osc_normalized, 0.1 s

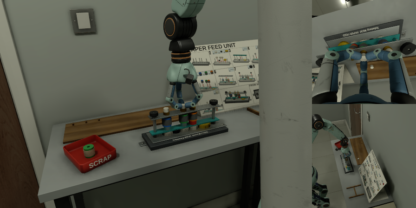R 402 66 100, 0 -1 -100, 68 73 -1, 12, tips 0 -15 132, 12 6 132, -12 6 131. Base. Camera -199 371 357, 89 -32 -34, -36 -93 -7

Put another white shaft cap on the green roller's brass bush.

[0.000, 0.000, -0.004, 0.000, 0.000, 0.000, 1.00, 0.000, 0.004, -0.006, -0.006, -0.005, -0.007, 0.006, -0.004, -0.006, 0.000, 0.000, 0.000]
